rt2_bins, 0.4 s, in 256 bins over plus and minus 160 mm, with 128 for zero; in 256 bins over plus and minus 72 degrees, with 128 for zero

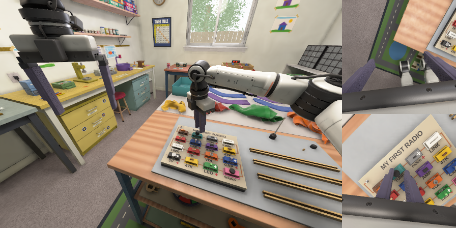R 537 -246 93, 3 -17 -99, -99 -14 0, 26. L 487 147 277, 0 0 -100, 0 -100 0, 128. Base. Camera 157 -20 430, 83 -19 -53, -22 -97 0

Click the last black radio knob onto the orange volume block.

0 90 64 131 128 128 131 197 128 128 128 128 128 128 0 128 128 128
